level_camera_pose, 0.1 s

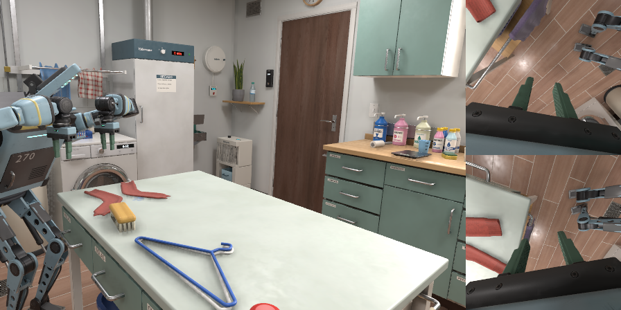R -701 298 1372, -1 100 0, -95 -1 32, 50. L -594 299 1597, 2 100 1, -95 2 32, 36. Base. Camera 1300, 1 20 98, 100 -3 0
R325574593499600500405499532050 L351575649502600501405502532036 B500500500

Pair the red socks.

L352575649 B498485509
